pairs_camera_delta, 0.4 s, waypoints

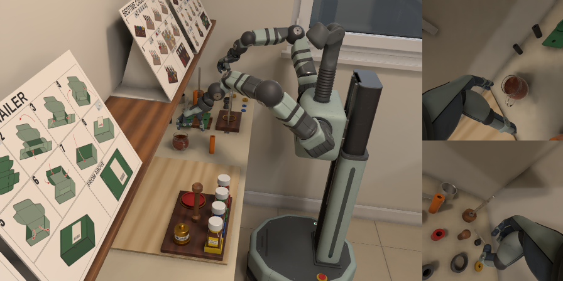R 61 -334 2212, -5 86 51, -60 -44 67, 13, tips 14 22 90, 14 57 91, 5 37 62, -8 34 55. L -82 -52 1771, -5 86 50, 99 11 -9, 81, tips 13 9 104, 20 -88 105, 5 -88 105, -9 -34 55. Base. Camera 977, 6 -86 -51

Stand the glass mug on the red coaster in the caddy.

R: position x=+0 y=+0 z=+0 rotation rx=-0.5 ry=+0.0 rz=+0.0 grip=-1 thumb thumb_x=+0 thumb_y=+0 thumb_z=+0 index index_x=+0 index_y=+0 index_z=+0 middle middle_x=+0 middle_y=+0 middle_z=+0 ring ring_x=+0 ring_y=+0 ring_z=+0 | L: position x=-43 y=+8 z=+53 rotation rx=+0.2 ry=-0.1 rz=+0.2 thumb thumb_x=+0 thumb_y=-1 thumb_z=+0 index index_x=+0 index_y=+0 index_z=+0 middle middle_x=+0 middle_y=+1 middle_z=+0 ring ring_x=+0 ring_y=+0 ring_z=+0
